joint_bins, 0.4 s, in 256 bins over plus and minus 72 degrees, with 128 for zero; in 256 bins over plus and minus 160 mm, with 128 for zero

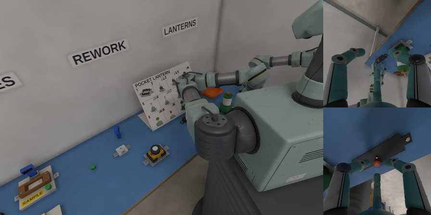R joints 89 44 -107 85 -114 85 -40, 547 -305 42, 0 0 -100, -57 -82 0, 39, tips 0 -27 146, 23 14 147, -24 14 146. L joints 80 -3 -80 123 -157 119 166, 339 -147 171, 26 -32 -91, 11 95 -30, 64, tips 0 40 147, 35 -20 147, -35 -20 146. Torso joints 358. Base. Camera -207 374 717, 77 -10 -63, -21 -97 -10

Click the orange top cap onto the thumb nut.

125 127 128 126 127 125 129 50 128 133 128 124 125 128 131 126 128 128 128 128 128 128 128 128 116 128 128 128 128 128 128 128 128 128 128 128 128 128
